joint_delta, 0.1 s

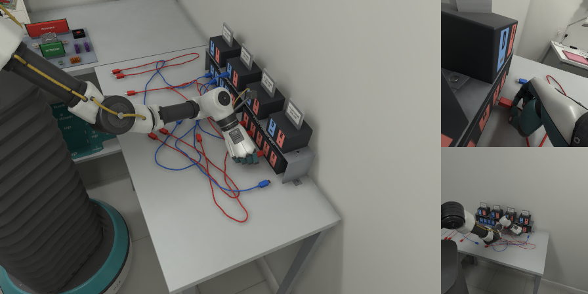R joints 20 33 48 -15 -74 130, 375 -679 10, 26 -30 -92, -66 -74 6, 0, tips 17 37 106, 19 52 108, 7 46 62, -10 43 56, -22 41 51. Torso joints 452. Base. Camera -292 -871 825, 60 28 -75, 48 -88 6

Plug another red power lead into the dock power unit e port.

R513500484496506496500t501505498i501495497m500500500r500500500l501500501 B500500500
